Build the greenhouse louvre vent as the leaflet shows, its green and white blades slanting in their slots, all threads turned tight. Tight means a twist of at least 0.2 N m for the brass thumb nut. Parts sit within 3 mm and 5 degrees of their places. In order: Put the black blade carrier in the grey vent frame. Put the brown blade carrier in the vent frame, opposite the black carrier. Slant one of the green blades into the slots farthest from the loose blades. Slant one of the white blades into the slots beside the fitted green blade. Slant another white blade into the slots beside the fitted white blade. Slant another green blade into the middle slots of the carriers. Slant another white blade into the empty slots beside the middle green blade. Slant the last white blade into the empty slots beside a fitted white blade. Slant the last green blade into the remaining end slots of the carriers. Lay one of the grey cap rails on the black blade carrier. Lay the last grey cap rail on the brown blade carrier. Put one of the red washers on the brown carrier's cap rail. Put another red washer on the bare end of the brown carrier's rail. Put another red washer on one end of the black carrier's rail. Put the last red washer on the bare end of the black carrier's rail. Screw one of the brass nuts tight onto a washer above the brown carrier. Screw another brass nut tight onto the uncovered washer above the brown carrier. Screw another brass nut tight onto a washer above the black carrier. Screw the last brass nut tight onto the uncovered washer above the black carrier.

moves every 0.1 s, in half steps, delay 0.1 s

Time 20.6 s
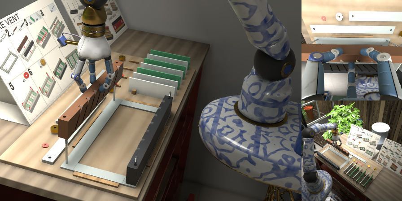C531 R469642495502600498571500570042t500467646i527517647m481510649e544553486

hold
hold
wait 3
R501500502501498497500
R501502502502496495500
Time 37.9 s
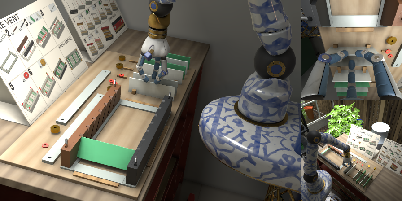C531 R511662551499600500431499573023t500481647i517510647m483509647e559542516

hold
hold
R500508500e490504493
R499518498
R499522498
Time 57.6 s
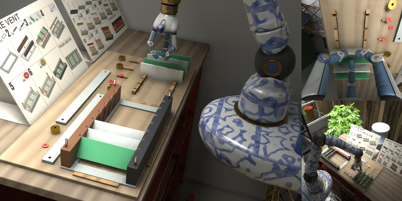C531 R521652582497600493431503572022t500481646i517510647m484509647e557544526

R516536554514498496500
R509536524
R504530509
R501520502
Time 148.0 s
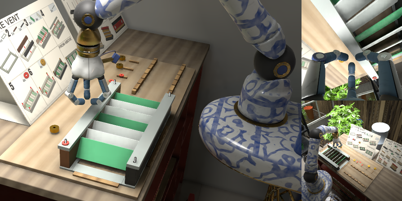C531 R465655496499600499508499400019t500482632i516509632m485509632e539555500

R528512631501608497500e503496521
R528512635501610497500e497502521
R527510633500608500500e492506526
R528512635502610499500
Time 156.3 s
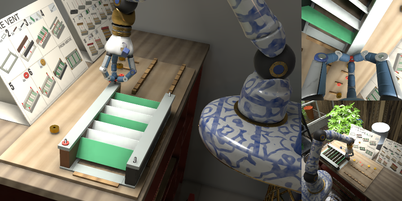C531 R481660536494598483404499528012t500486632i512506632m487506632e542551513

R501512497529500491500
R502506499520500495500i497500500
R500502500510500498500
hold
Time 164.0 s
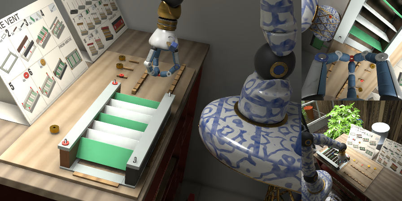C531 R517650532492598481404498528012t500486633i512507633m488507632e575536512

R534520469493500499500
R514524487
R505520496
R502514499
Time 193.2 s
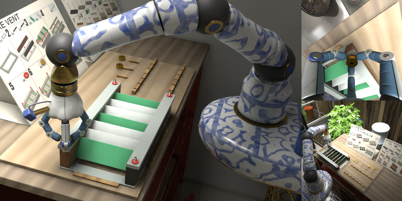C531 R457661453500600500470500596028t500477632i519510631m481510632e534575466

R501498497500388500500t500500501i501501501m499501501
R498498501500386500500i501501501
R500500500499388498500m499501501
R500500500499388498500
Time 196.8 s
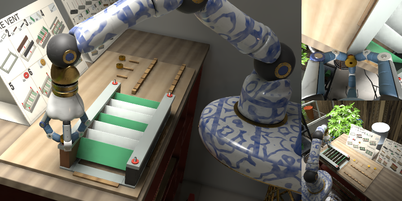C531 R457662453500600500592500461020t500480632i515509632m486509632e525572489

R500498500502622499500t500509495i489493492m510492492
R500498500502622499500
R500498500500620500500e512498468
R501498502500620500500
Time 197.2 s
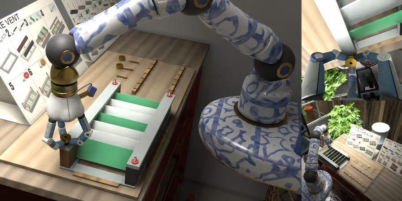C531 R457662453500600500529500404019t500480632i514509631m486509631e527571484

R501498502502620499500
R501498502502622499500
R501498502500622500500
R501498502500620500500
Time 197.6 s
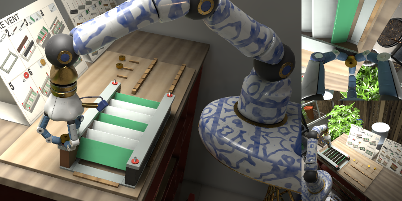C531 R456662453500600500446500416019t500480632i514509631m486509631e529572478

R501498502500618500500
R501498502502620499500
R503498501502620499500
R503498501500622500500
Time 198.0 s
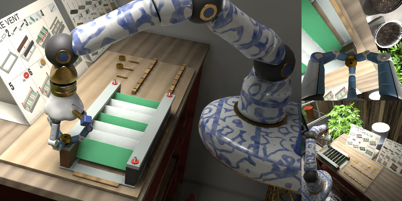C531 R456662453500600500401500487019t500480632i514509631m486509631e531572474

R503498501501620502500
R503498501501622502500e512506470
R503498501500622500500
R503498501500622500500
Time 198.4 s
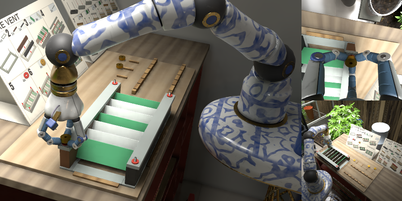C531 R457662454500600500427500568019t500480632i514509631m486509631e533574469

R500498500502620499500i490492493m510491493
R500498500502620499500
R500498500500620500500
R500498500501622502500
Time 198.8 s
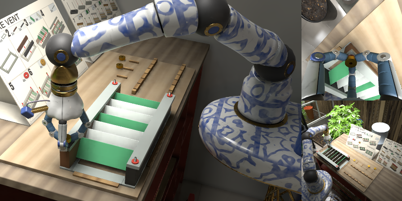C531 R457662454500600500505500600019t500480632i514509631m486509632e534576464

R500498500503622501500
R500498500502616499500e508518474
R497498499500594500500
R498498501500568500500
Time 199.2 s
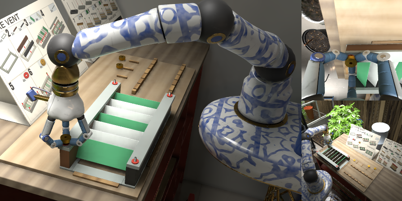C531 R457662454500600500580500560019t500480632i514509632m486509632e536578460

R498498501500536500500
hold
hold
R498498501500494500500t500507496i492494495m507493494
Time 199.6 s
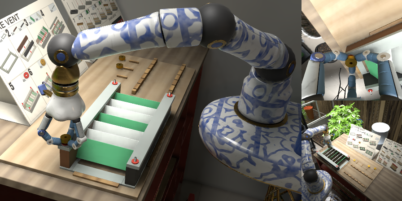C531 R457662453499600500595501532019t500480632i514509632m486509632e537580458

R499498498502486499500t500503498i497498498m503497498
R499498498502476499500t500499500i501500500m499500500
R498498501500466500500i501500500m499501500
R498498501498458501500t500498500i501500500m499501500
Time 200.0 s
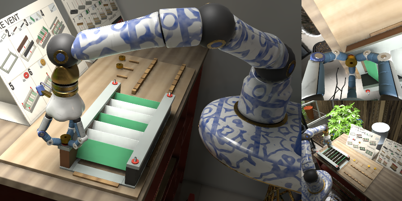C531 R457662453500600500592500540021t500480632i515510632m485510632e537580458

R498500501500446500500t500497499i502500499m498501499
R500500500500420500500t500496500i503500499m498501499
R500500500500394500500t500498500
R501500502500382500500m499501500
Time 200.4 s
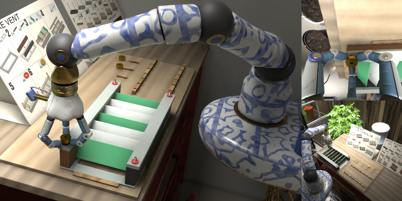C531 R457661453500600500568500573027t500477632i517511632m483511632e536578460

R498498501500380500500t500501500i502501500m498501500e495490518
R500500500500380500500
R500500500499380498500m498500501
R500498500497380499500i501500501
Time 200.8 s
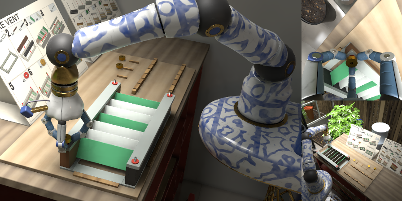C531 R457662453499600501489499599030t500476632i520512632m481512632e535575464

R498498501498382501500t500500501
R499500498500380500500
R499500498500380500500
R500500500499380498500e493496519
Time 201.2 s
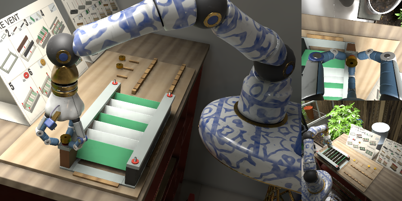C531 R457661453499600500416499555031t500476633i521512633m480512633e533573470

R502498499499380498500
R501498497500380500500
R500500500500380500500
R502500499499382498500
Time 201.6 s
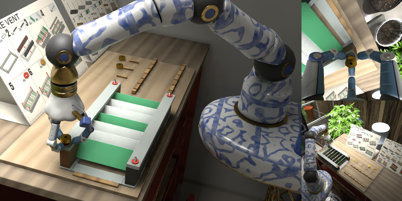C531 R457661453499600500404499471031t500476633i521512633m480512633e531572474

R502500499499380498500
R502500499500380500500
R503500501498378501500
R501498502499380498500
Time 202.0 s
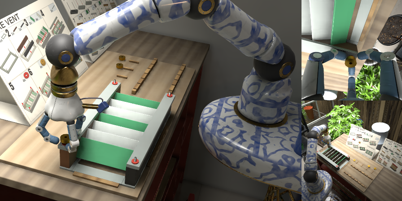C531 R457662453500600500460500408031t500476633i521512633m480512633e529571479

R500498500499382498500
R502500499500380500500e493500519
R503500501498380501500
R503498501498380501500
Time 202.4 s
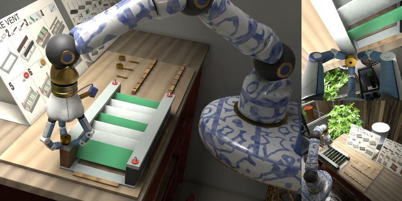C531 R457662453500600500545500411031t500476633i521512633m480512633e527571485

R499500503500380500500
R500500500500382500500
R500500500500384500500
R501498502500406500500
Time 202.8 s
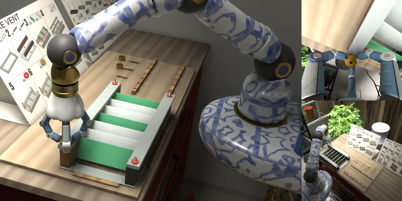C531 R457662453500600500597500477031t500476633i521512633m480512633e525572490

R500498500500432500500
R500500500500464500500
R500500500500488500500
hold
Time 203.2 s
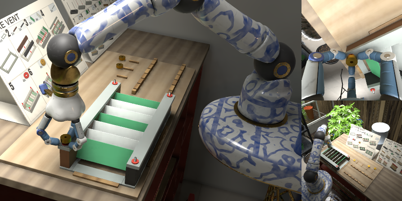C531 R457661453499600501596500528031t500476633i521512633m480512633e524573493

hold
R500500500498504501500t500505500i495497500m505497500
R499500503498510501500
R499500503500516500500t500505500
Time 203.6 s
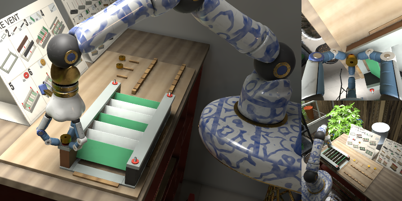C531 R457661453499600500596501528029t500477633i520511633m481511633e524573493

R501500502500518500500t500499500i499500500m505497500e504496489
R501500502500526500500t500501498i496498498m503498498
R501500502500540500500t500506496i491495494m508495494
R498500501500568500500t500510494i488493491m511494491
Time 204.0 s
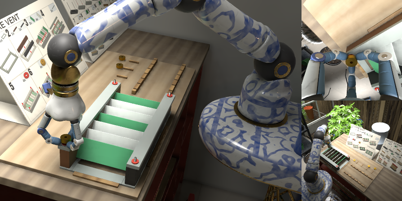C531 R457661453499600500599501514023t500479633i517510633m485509633e525572491

R500498500500596500500t500510494i488493491m512493491
R500498500500612500500i488493491
R500498500500614500500i488493492
R501498502500614500500
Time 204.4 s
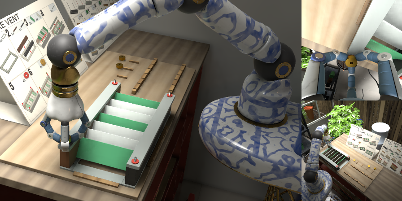C531 R457662453499600500589501454020t500481632i515509632m485508632e526571488

R501498502500612500500
R501498502500614500500
R501496502500614500500
R503496501499616498500
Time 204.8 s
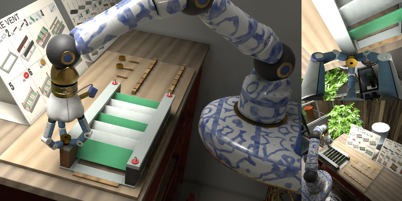C531 R457662453499600500527500404020t500481632i515509632m485508632e528571484

R502498499501616497500
R500498500502614499500e511504471
R500498500500612500500
R501498502500614500500i488491492
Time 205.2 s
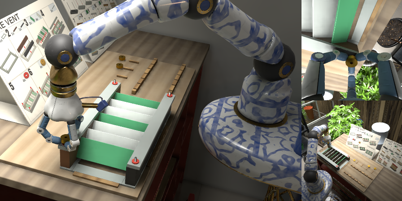C531 R456662453500600500446500416020t500481632i515509632m485508632e529572479

R501498502500612500500
R500498500502614499500
R500498500500614500500
R500498500501614502500
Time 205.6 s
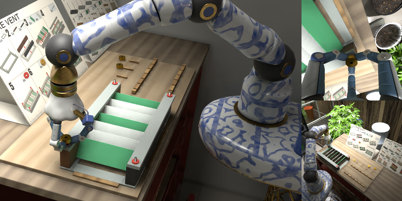C531 R457662454500600500402500483020t500481632i516509632m485508632e531572474

R500498500503612501500
R500498500502614499500e509510472
R500498500500614500500
R500498500500614500500
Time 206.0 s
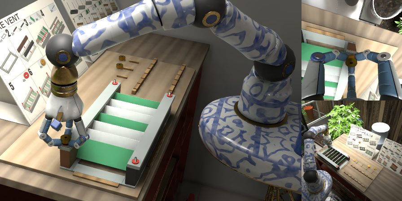C531 R457662454500600500420500560020t500480632i516508632m485508632e533573469

R498498501500612500500
R497498499502614499500
R497498499503616501500
R498498501503614501500
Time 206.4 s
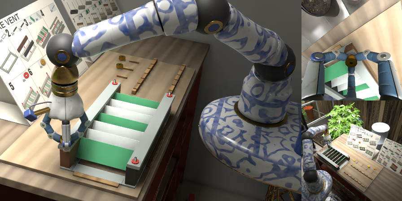C531 R457662454500600499490501600020t500481632i515508632m485508632e534575465

R498498501500614500500
R498498501500612500500e506518475
R498498501502610499500
R498498501502592499500
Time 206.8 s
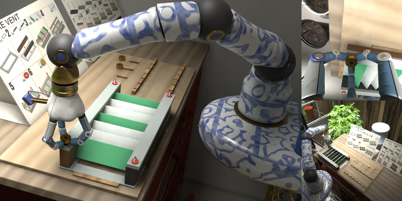C531 R457662453500600499566501575020t500481632i515509632m485508632e536578461

R498498501500566500500
R499498503500536500500
hold
hold
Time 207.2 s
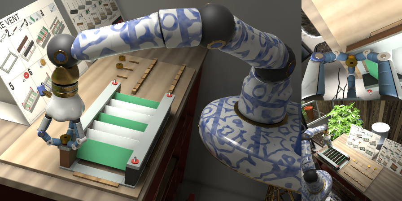C531 R457662453500600499594501533020t500481632i516509632m485508632e537580458

hold
R499498503500492500500t500504498i494495496m506497496
R500498500500486500500t500501500i499500500m501500500
R500498500500476500500t500499500i501500500m499500500
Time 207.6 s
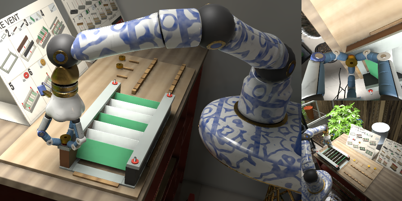C531 R457662453500600500594500534020t500481632i516509632m485508632e537580458

R500498500500468500500t500498500i501500500m499501500
R501500502500458500500t500498499i502500499m499501499
R499500503500448500500t500497499i502500499m498501499
R498500501500420500500i503501499m498501499
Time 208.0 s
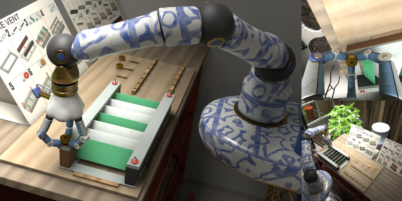C531 R457662453500600500585500553025t500478632i517510633m483509632e536579459

R500498500500394500500t500499500i502501500m498501500
R500498500500384500500
R500498500498380501500m499501501e495488518
R500500500498380501500t500500501m499502501
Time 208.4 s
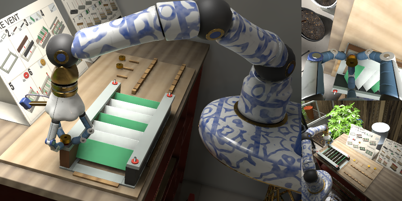C531 R457662453500600500531500595029t500477632i520511632m481510632e535576463

R500500500500380500500
R498498501500380500500m499501500
R500500500500380500500
R502500499499380498500
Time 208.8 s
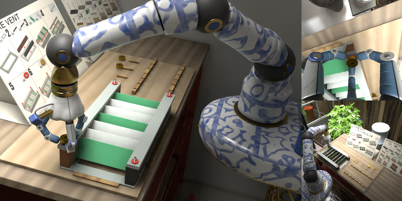C531 R457662453499600500447499585030t500476633i520511632m480512633e534574467

R499498498499380498500
R497500499498380501500
R500500500498382501500e493494519
R502500499500382500500
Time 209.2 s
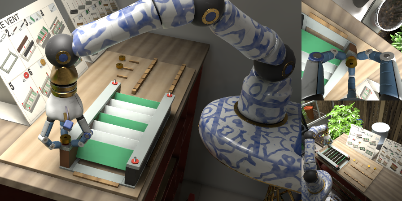C531 R456662453499600500401499514030t500476633i520511632m480512632e532572472

R501498497500380500500
R502498499499380498500
R502498499499380498500
R502500499500382500500
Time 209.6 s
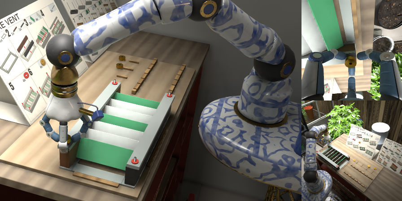C531 R457662453499600500426500433030t500476633i520511632m480512632e530571477

R502500499500380500500
R501500502500380500500
R501500502500380500500
R502500499499382498500e496500520
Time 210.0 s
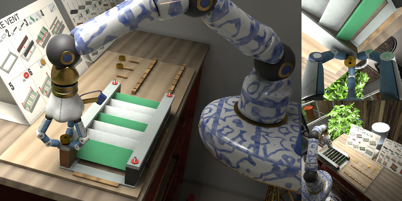C531 R457662453499600500503500400030t500476633i520511632m480512632e528571482

R502498499499382498500
R500500500500380500500
R501500502498378501500
R501500502498380501500
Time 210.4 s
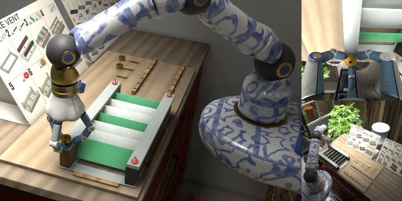C531 R457662453500600500578501438030t500476633i520511632m480512632e526572487

R500498500500386500500
R500498500500406500500
R500500500500430500500
R501500502500464500500
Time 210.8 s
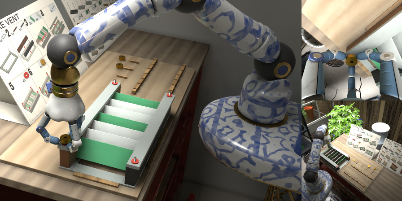C531 R457662453499600500599501513030t500476633i520511632m480512632e524572492

R500500500500488500500
hold
hold
R501500502500506500500t500503500i498499500m502499500
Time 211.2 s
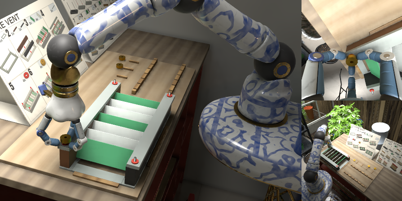C531 R457662453499600500596500529030t500476633i520511632m480512632e524573493

R499500503500510500500t500506500i496498500m504498500
R499500503500514500500
R501500502500518500500t500499499i496498500m504498500
R503498501500528500500t500498499i501500500m504498500
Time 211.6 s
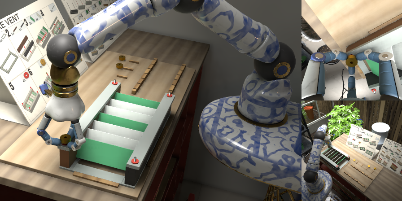C531 R457662453499600500597500523024t500480633i517510633m483510632e524573492

R502500499500540500500i501500500m504498500
R500500500500568500500t500503499i497499499m502499499
R500500500500596500500t500507497i491496495m505496496
R500498500500612500500t500510495i486493492m509494493e512494473
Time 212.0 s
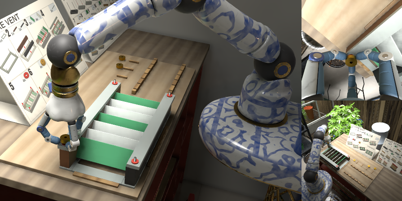C531 R457662453500600500600500492024t500478633i518510633m486509633e525572491

R500498500500612500500t500510494i487493491m511492491
R500498500500614500500
R498498501500616500500i489493492
R498498501502614499500m510492492
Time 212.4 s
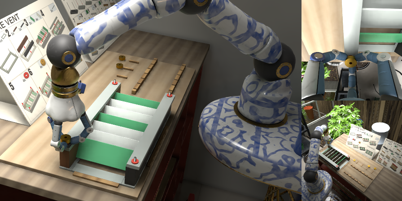C531 R457662453500600500562500422019t500480632i514509631m487509632e527571486

R500498500502612499500m510491492
R501498502500614500500
R501498502500616500500
R501498502500614500500
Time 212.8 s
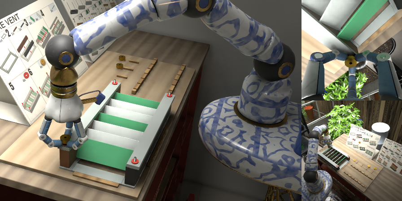C531 R457662453500600500485500401019t500480632i514509631m486509632e528571481

R501498502502614499500
R501498502502612499500e511504471
R503498501500612500500
R504498503501614502500
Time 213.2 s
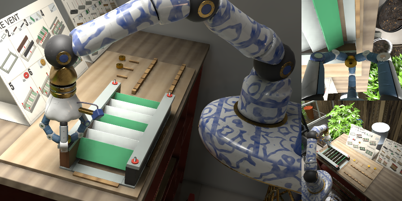C531 R456662453500600500417500444019t500480632i514509631m487509632e530572476

R504498503500614500500i490492493m510490491
R503498501500614500500
R503498501500614500500
R503498501502614499500
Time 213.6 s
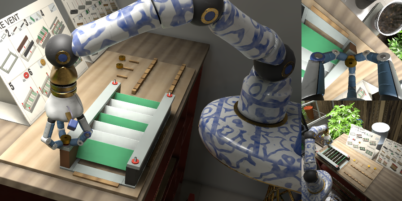C531 R456662454500600500403500524019t500480632i514509632m487509632e532573472

R503498501502614499500
R502498499500612500500
R502498499500612500500e510510473
R502498499500614500500
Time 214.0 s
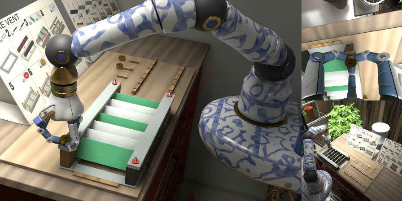C531 R457662454500600500452500587019t500480632i514508632m486509631e533574468

R502498499503612501500
R499498498503612501500
R499498498500614500500
R499498498500614500500
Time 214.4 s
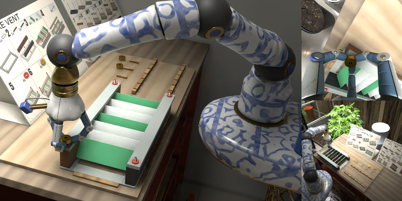C531 R457662454500600500531500595019t500480632i514508632m486509631e535577462

R499498498500612500500
R497498499502592499500
R497498499502568499500
R496498500500536500500i491491493m509490491
